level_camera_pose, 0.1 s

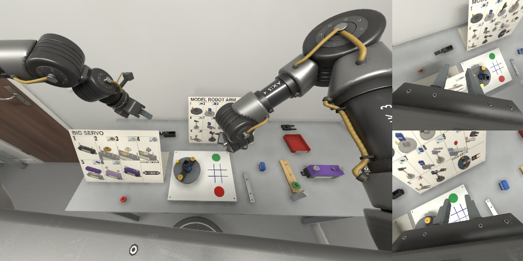R 155 501 344, 13 86 48, 96 0 -26, 34. L -212 372 402, 28 87 41, 82 0 -57, 40. Base. Head 5 50. Camera 727, 0 77 64, 100 0 0
R539625336513586548596500474034 L447593351528587541582500443040 B500500500 E500500

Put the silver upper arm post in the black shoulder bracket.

L447593350528587541582500443040 B488501433
